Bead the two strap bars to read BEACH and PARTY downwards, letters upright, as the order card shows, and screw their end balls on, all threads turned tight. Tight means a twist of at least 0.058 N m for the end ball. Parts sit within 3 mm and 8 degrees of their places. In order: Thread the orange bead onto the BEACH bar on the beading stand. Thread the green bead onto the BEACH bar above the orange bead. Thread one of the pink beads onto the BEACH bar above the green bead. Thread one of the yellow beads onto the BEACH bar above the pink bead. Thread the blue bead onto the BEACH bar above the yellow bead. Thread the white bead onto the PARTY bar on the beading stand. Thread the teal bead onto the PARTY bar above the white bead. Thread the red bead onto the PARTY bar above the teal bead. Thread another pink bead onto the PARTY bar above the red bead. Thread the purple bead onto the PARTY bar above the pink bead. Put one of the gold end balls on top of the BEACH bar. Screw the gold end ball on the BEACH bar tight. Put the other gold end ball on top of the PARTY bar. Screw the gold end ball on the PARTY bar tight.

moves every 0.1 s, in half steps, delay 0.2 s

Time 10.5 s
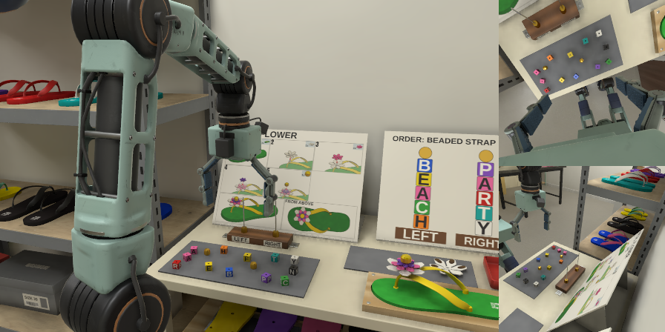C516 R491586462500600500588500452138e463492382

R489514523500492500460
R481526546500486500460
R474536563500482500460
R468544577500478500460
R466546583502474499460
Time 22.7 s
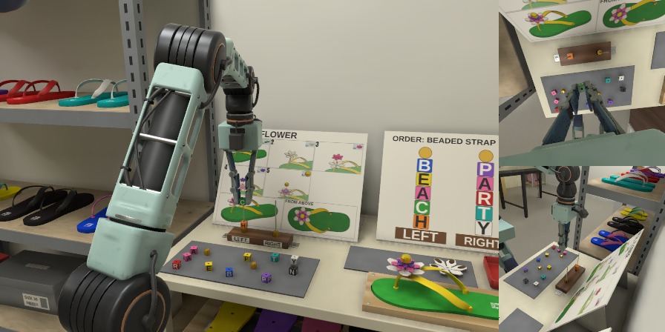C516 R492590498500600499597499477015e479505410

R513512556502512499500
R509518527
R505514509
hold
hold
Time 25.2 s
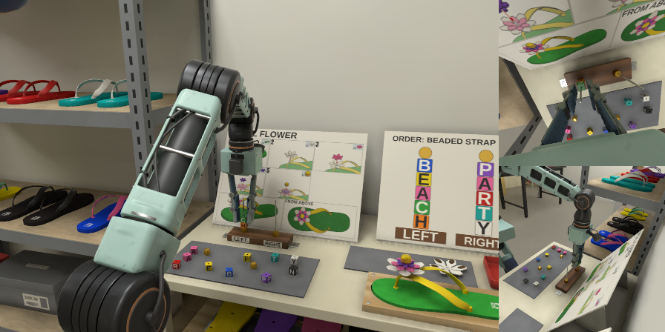C516 R493610511500600500594500467025e483519427

R429504435500478500500
R407512451500476500500
R400518463498476501500
R408516469498478501500
R433512478498484501500
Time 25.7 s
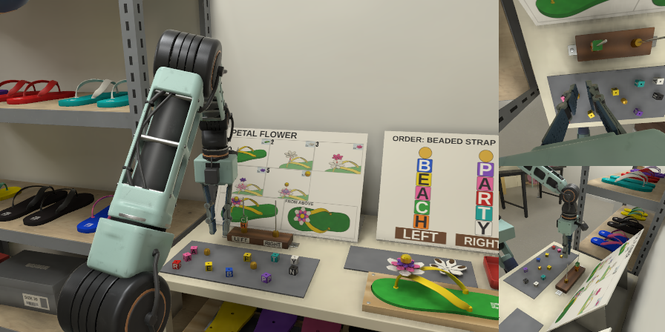C516 R475612496500600501599500484021e477507415

R457508486498488501500
R480504492
hold
hold
R501500502500500500500
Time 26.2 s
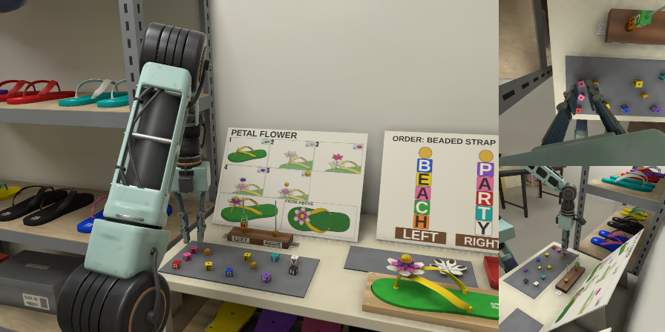C516 R462614491500600500600500495021e472505413

hold
R500508500
R500516500
R501524502
R501528502
R500526500
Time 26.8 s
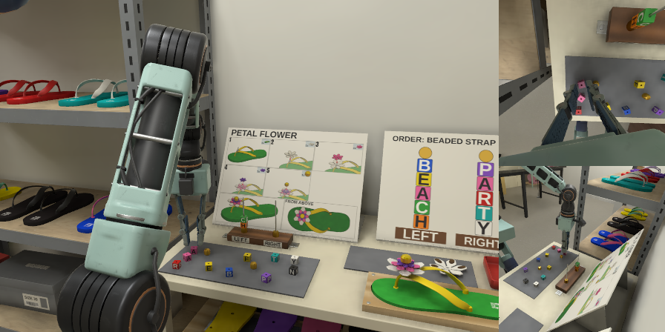C516 R462616492500600500600500495021e472505414

R500520500
R499512498
hold
hold
R500498500500500500487
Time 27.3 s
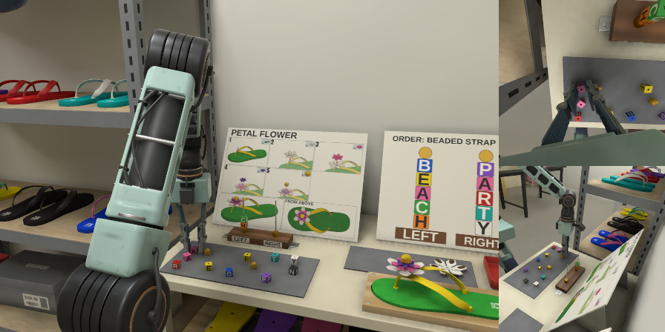C516 R462622492500600500600500495021e472507416

hold
hold
hold
hold
hold
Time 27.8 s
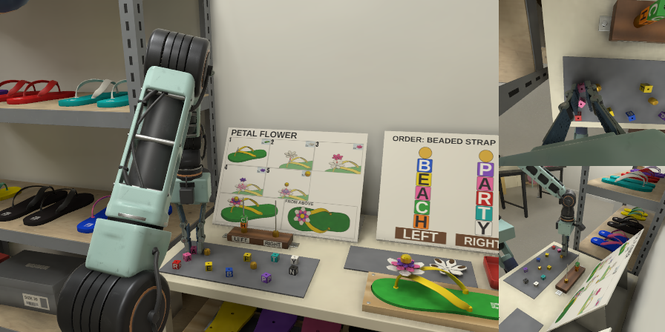C516 R462621491500600500600500495015e472507416

R500488500
R501472502
R508446503500506500500
R519428506500512500500
R541424515500514500500
R563430526500514500500
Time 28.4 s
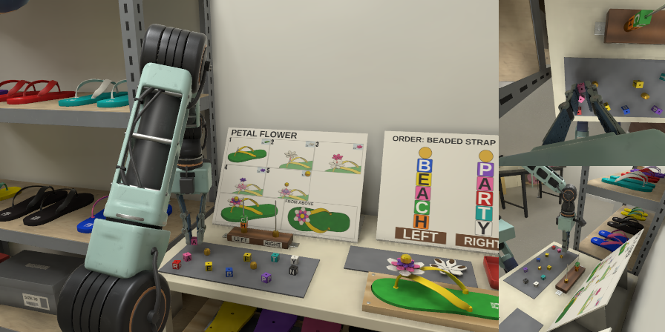C516 R463613492500600500600500492015e472505414

R576438531498514501500
R579438531498516501500
R578440534500516500500
R575446540502516499500
R562466556499516498500
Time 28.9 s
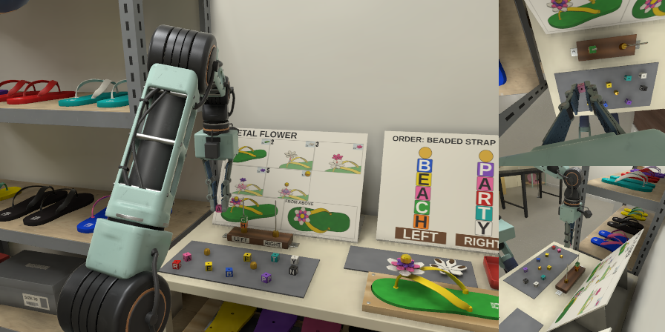C516 R481594499499600500598500478015e475506413

R545490567499514498500
R525512553499510498500
R512520528
R503512510
hold
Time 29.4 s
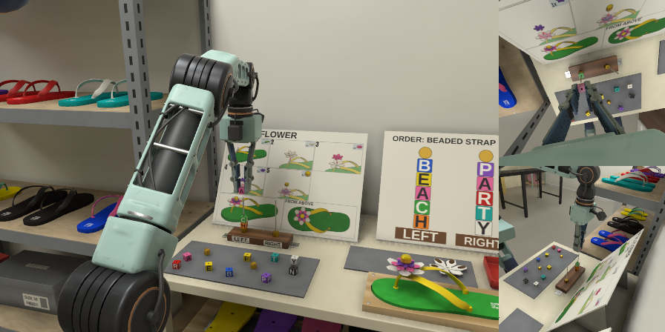C516 R493590512500600499594500467015e480516425

R500502500
hold
hold
hold
R500506500e509500495
R500514500e510502497
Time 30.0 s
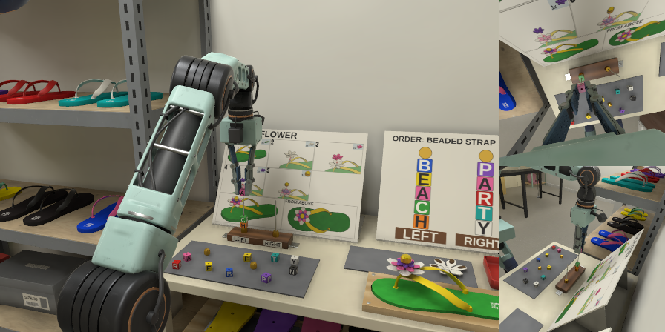C516 R493591513500600499594500467015e480517426

R500524500
R498532501
R500548500
R501558502
R500550500
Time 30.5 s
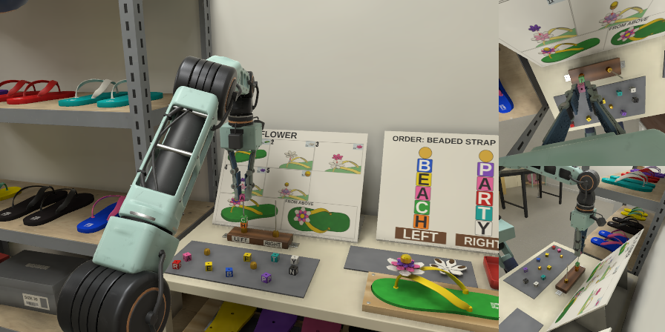C516 R493596513500600499594500467015e482518426

R500530500501500502511
R502512499
hold
hold
hold
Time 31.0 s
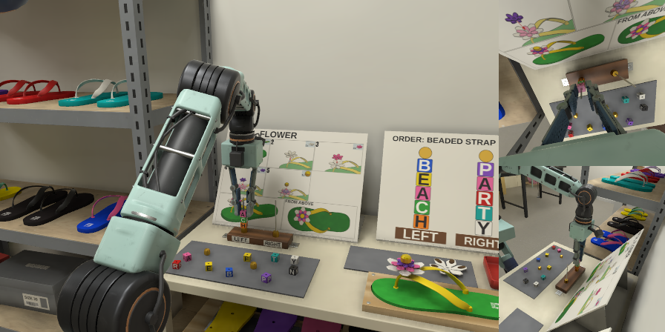C516 R493606513500600500594500467025e483519427

hold
R495500489
R488498472
R481496449501492497500
R473498430499482498500
R463506415500476500500
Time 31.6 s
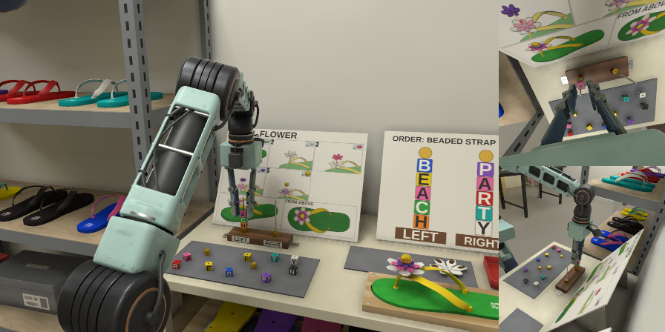C516 R492606510500600500594500467026e482517425

R456516410500472500500
R453522407498468501500
R453526409498468501500
R457526416498470501500
R461522423498472501500
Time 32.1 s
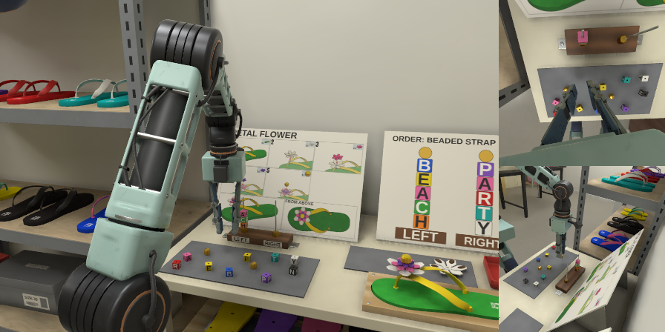C516 R482609488501600501599499490026e477503407

R471516443498478501500
R484510463498488501500
R490504485498494501500
hold
hold
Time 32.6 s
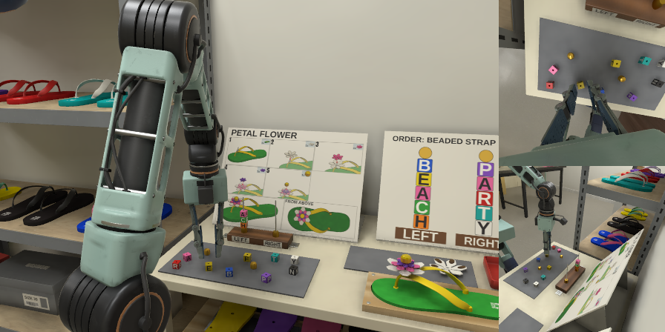C516 R473614471500600501599500511026e471497396

hold
R501508502
R501516502
R500524500
R500528500
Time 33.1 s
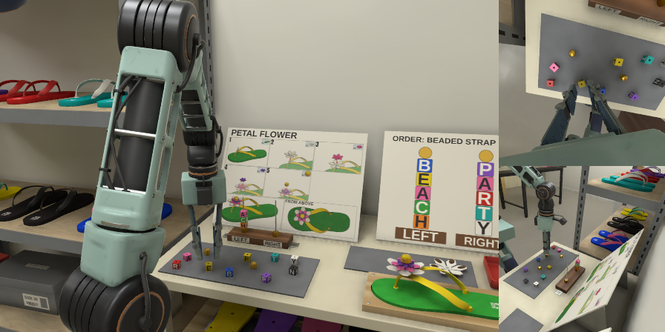C516 R473614470500600500599500513026e471497396

R500528500
R500520500
R500510500
hold
hold
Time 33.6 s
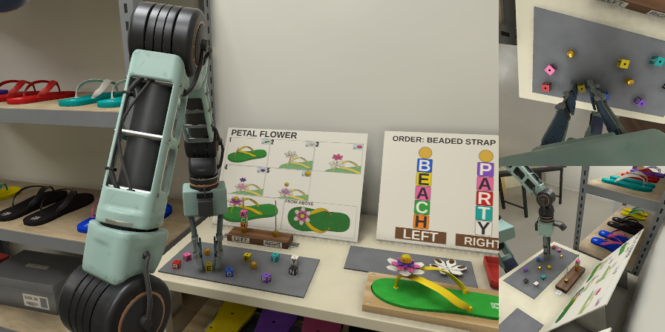C516 R473621470500600500599500513026e473498399

R500500500500500500482
hold
hold
hold
hold
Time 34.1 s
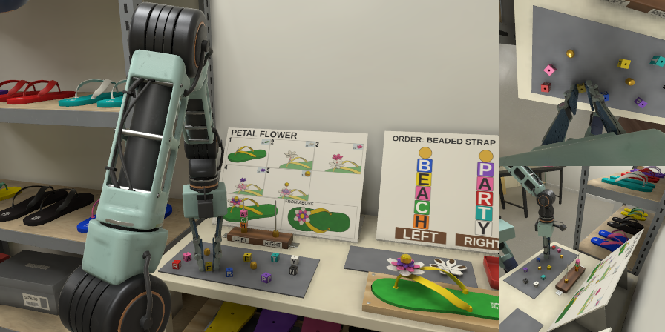C516 R473622470500600500599500513016e473499400

hold
R500488500
R500474500500502500500
R502450504500508500500
R506434512500514500500
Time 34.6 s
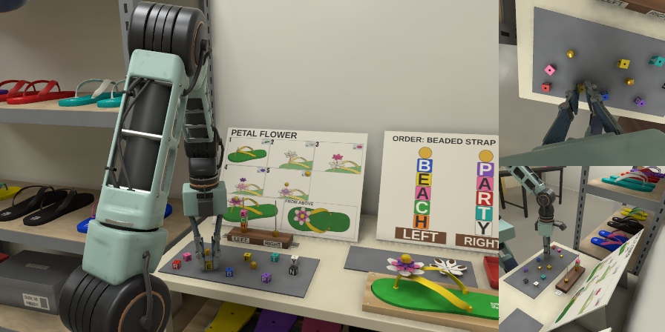C516 R473620470500600500599500512015e473498399

R518432536498518501500
R530440559498520501500
R536448571498520501500
R538448575500520500500e530526545
R539448577502522499500e529528548
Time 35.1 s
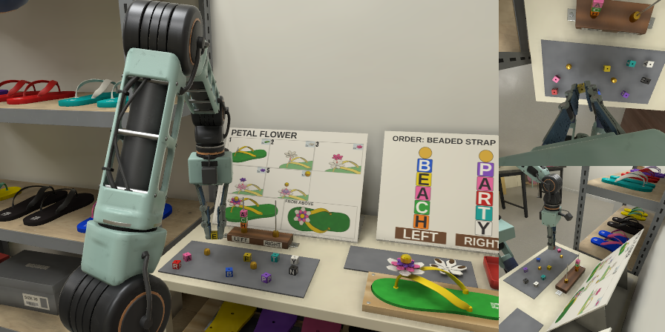C516 R478604480500600500600500498015e472498398

R539450577502522499500
R538454579502522499500
R538464579500520500500
R536480578500520500500
R530500572502518499500
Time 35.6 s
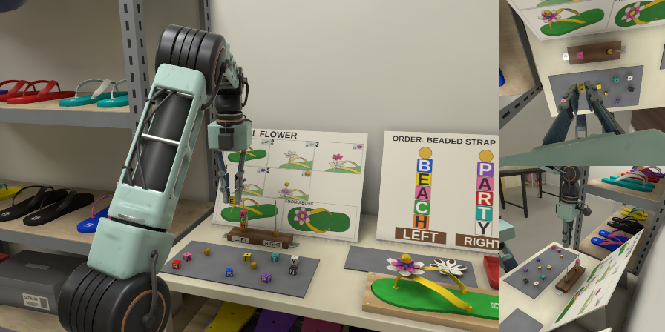C516 R488590500500600500597500478015e478506412

R518514549502512499500
R508520525502506499500
R504512507
R501504502
hold
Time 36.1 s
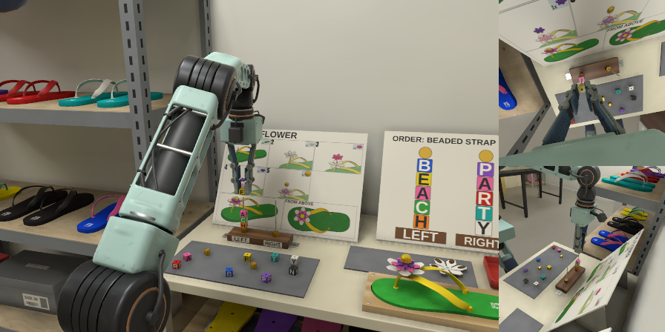C516 R493591513500600500594500467015e482517426

hold
R500506500
R500512500
R501518502
R501522502
R500534500
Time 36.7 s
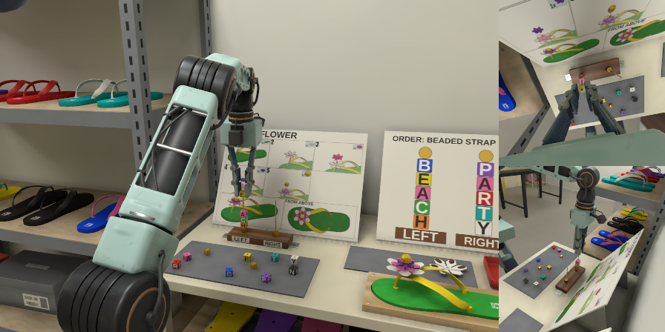C516 R493593513500600500594500467015e482517426

R500542500
R500536500
R500524500500500500510
R500512500
hold
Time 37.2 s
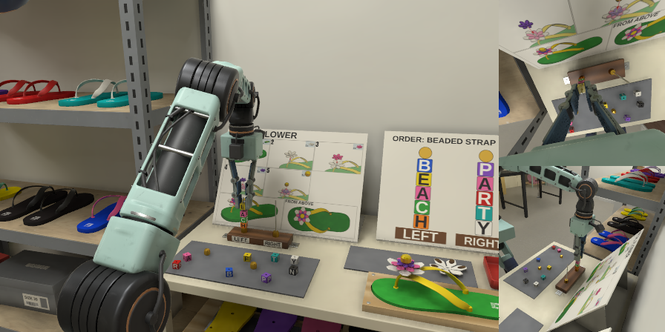C516 R493601513500600500594500467015e482518427

hold
hold
hold
R495498487
R488498468500498500500
R479498441500492500500
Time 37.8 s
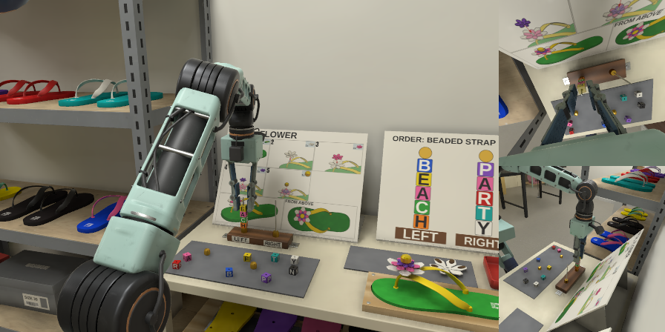C516 R493602513500600500594500467025e483519427

R475500421500484500500
R479512403500478500500
R485526395499474498500
R488534394497472499500
R489534395498472501500
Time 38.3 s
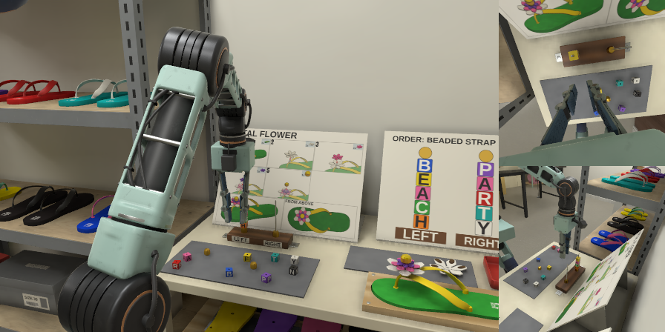C516 R488604493500600501598500480025e479506412

R491532399498474501500
R493530407498476501500
R494522431498482501500
R496514457498488501500
R497506481
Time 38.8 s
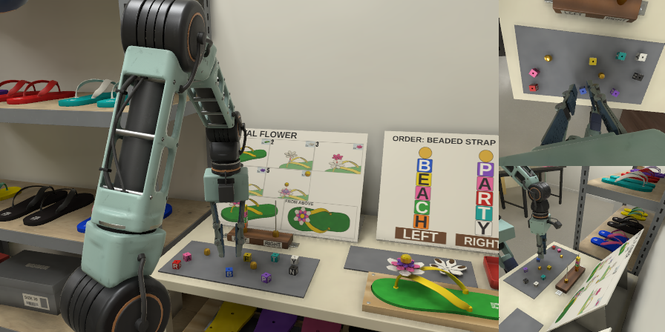C516 R486613467500600501600500503025e473497394

hold
hold
R501508502
R500516500
R500526500
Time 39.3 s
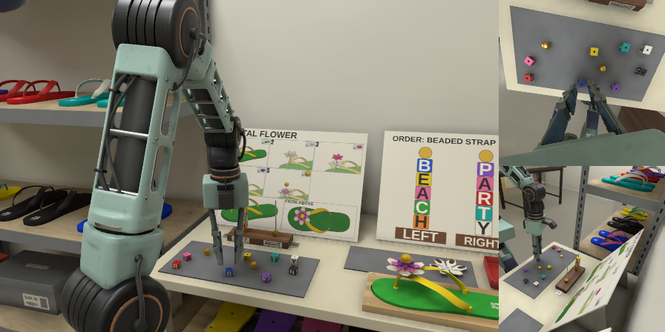C516 R485614463500600501600500507025e471495391

R500528500e521508514
R501526502e517508511
R502520499e509506509
hold
R500502500
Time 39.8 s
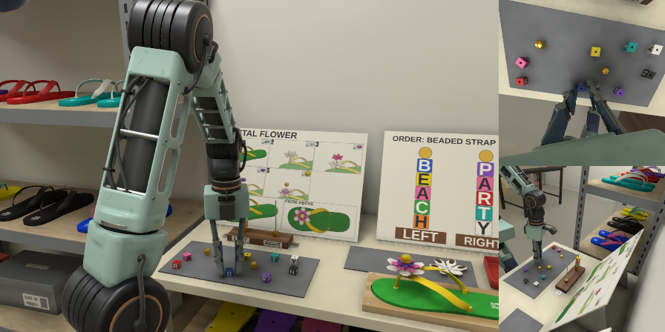C516 R485621463500600500600500507025e475497394

hold
R500500500500500500483
hold
hold
hold
hold
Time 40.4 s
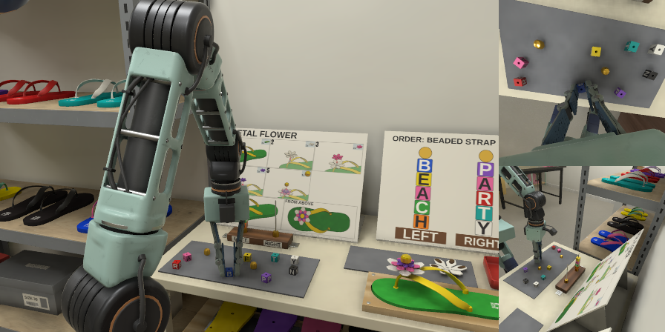C516 R485621463500600500600500507015e475497394

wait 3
R500488500
R498472501
R499450507500506500500
R502434517498514501500
R505432545498516501500
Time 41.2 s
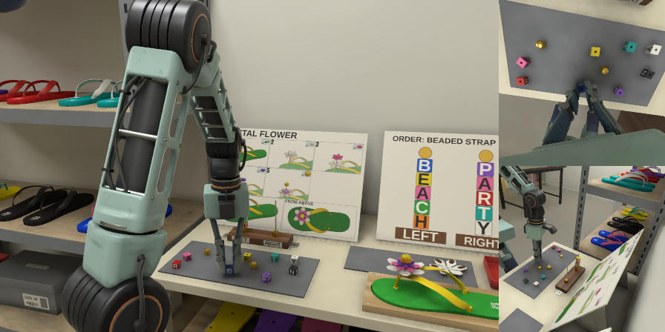C516 R485618464500600501600500507015e474497393

R508442572500518500500
R509450588500518500500
R510450589500518500500
R509450588500518500500
R510450589502520499500
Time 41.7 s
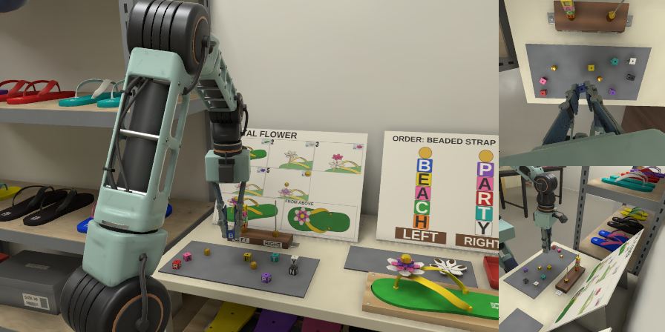C516 R487602477500600500600500492015e475498397

R511454591502520499500
R515462591502518499500
R521480588500518500500
R523496580500516500500
R518512553502510499500
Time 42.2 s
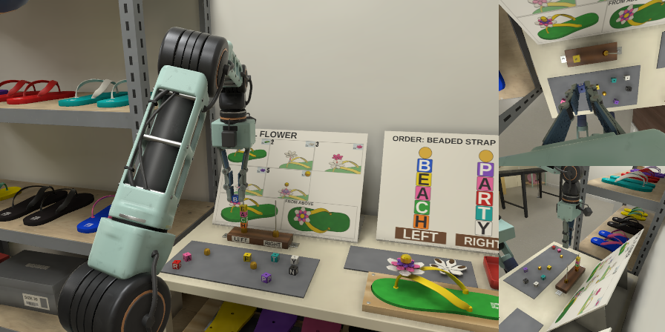C516 R490589501500600500597500475015e480508415

R509520527504506498500
R504514507
hold
hold
hold
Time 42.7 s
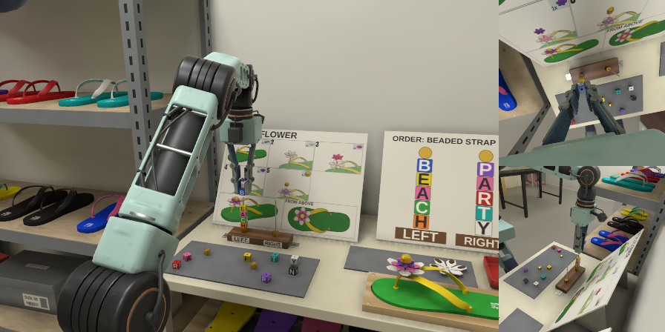C516 R493591513500600500594500467015e481517426

R501508502
R501514502
R500522500
R500526500
R500528500
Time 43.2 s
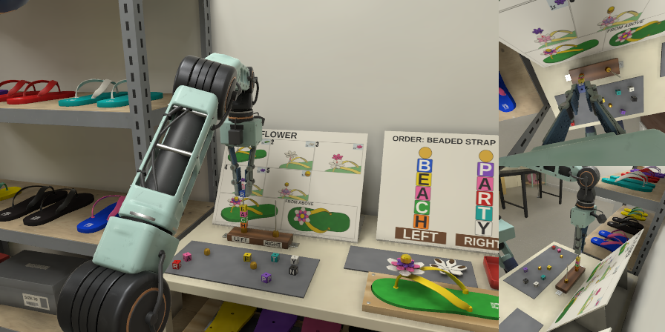C516 R493592513500600500594500467015e482517426

R500522500500500500511
R500512500
hold
hold
hold
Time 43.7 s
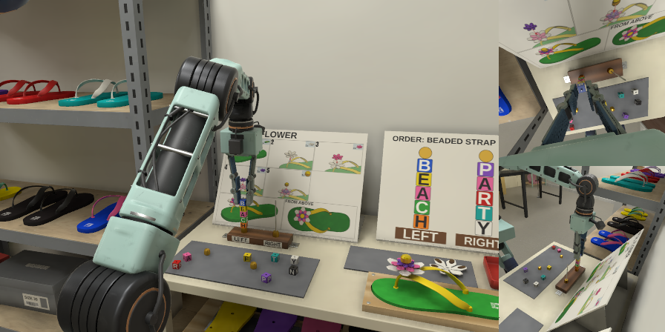C516 R493598513500600500594500467025e482518426

hold
R496500488
R491500473
R485496449e500462455
R487498430
R518512426500502500500
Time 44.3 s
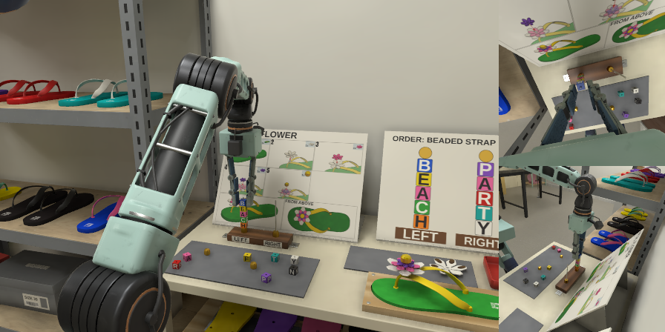C516 R492598511500600500594500467026e482516424

R551526433
R573536440498502501500
R576536443498502501500
R579536444498502501500
R579536444
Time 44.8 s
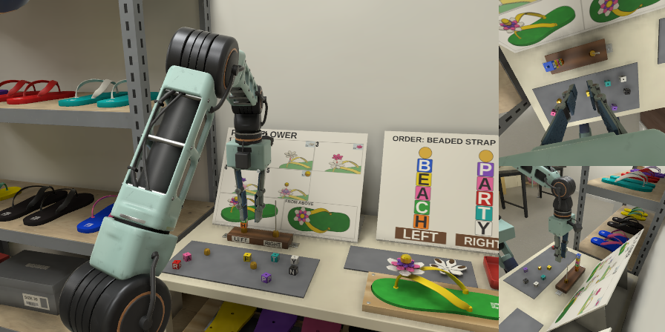C516 R500603493500600501594500466026e483507410

R572534447500502500500
R564530454
R546520467499502498500
R528512479
R511506490
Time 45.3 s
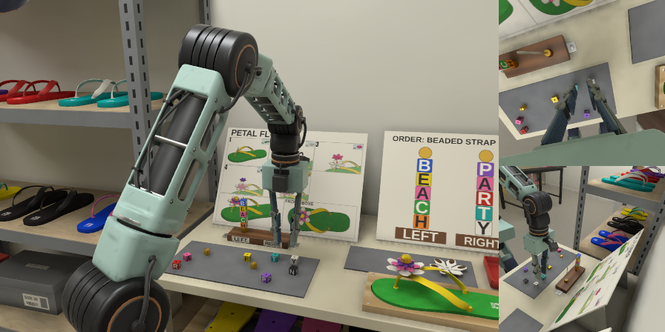C516 R520612479500600500593500464026e490506404

hold
hold
hold
R501508502
R501516502
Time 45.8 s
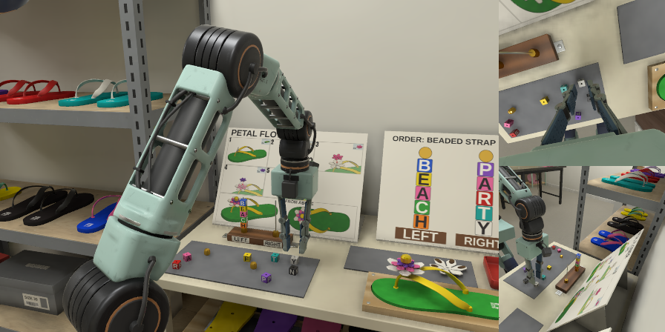C516 R524614476500600500593500463026e491506403

R500526500
R500530500
R501528502
R500520500
R500510500
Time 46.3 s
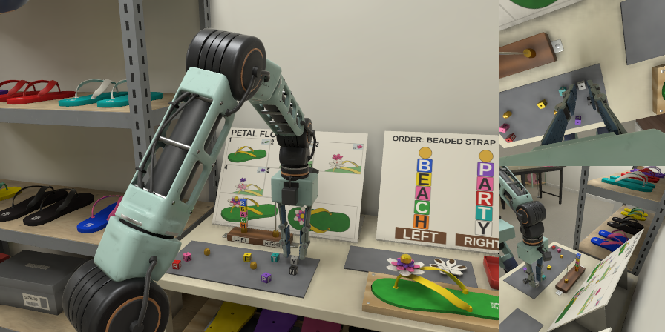C516 R524619476500600500593500463026e492508404

hold
hold
R500500500500500500482
hold
hold
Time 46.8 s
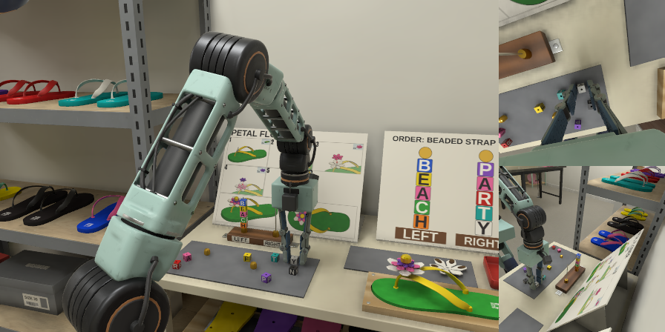C516 R524621476500600500593500463026e493508405

hold
hold
hold
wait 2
R500488500
R500474500
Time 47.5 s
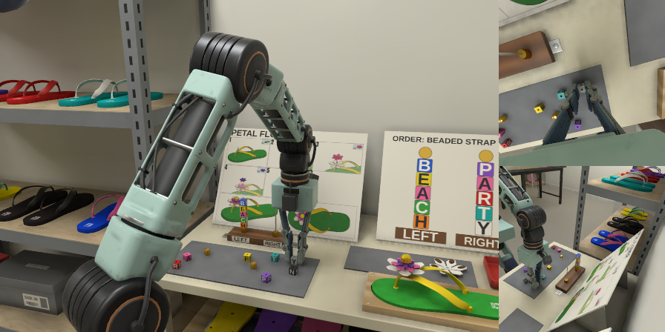C516 R524621476500600500593500463015e493508405

R496452502
R493434508
R482426527500498500500
R469426545
R461430556498498501500
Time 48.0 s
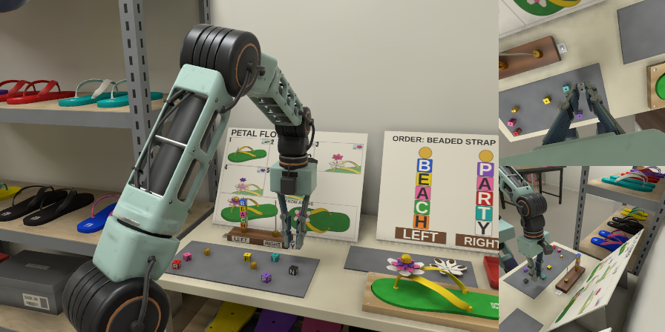C516 R523610477501600500593500464015e490506403

R462432558e497510524
R467438562500498500500
R474446567501496502500
R490468573
R509492570500498500500
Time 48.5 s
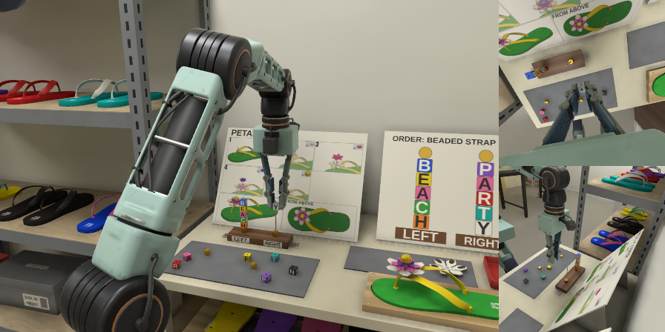C516 R513591493500600500594500466015e487507408

R514512549
R510518524
R505512509
hold
R500502500
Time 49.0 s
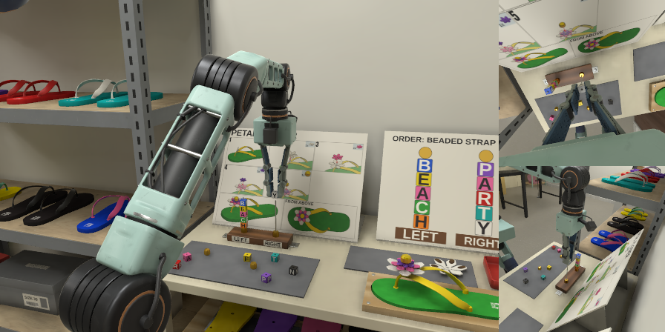C516 R514590506500600499594500467015e490517421

hold
hold
R502506499
R502514499
R500524500
R500532500
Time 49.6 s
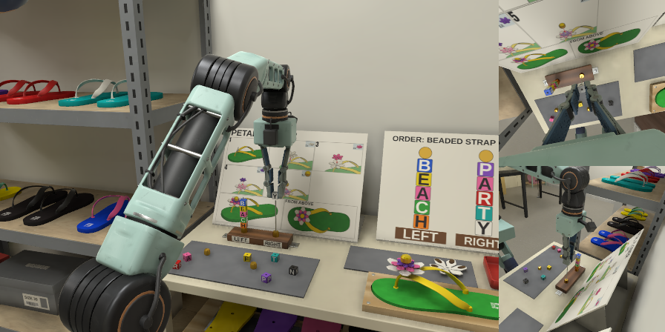C516 R514591506500600500594500467015e490517421

R498560501
R501578502
R502570499
R500566500
R500552500
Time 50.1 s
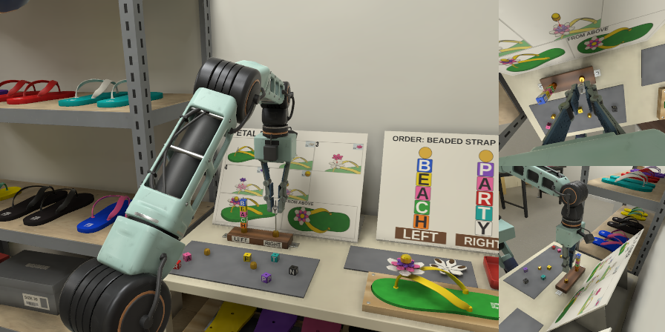C516 R514602506500600499594500467015e491519422

R500532500502500499511
R500514500
R500504500500500500500
hold
hold
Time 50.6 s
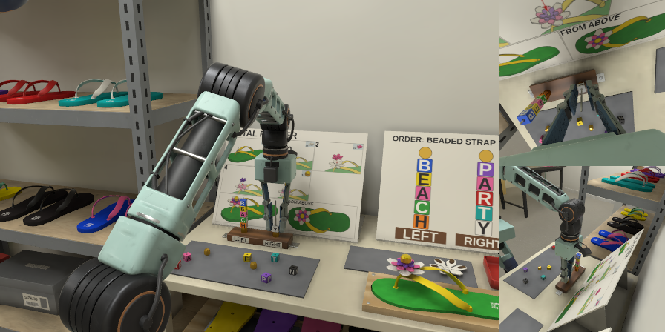C516 R514614505500600500594500467026e492520423

hold
R495498487
R490498471
R482496447500504500500
R479496423500508500500
